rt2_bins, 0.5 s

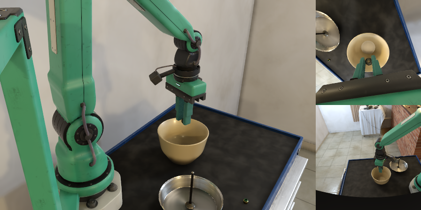R 266 126 137, 0 0 -100, -43 90 0, 19. Camera 72 -578 573, 15 87 -48, 99 -17 1

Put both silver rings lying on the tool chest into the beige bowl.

0 129 129 72 128 128 128 231
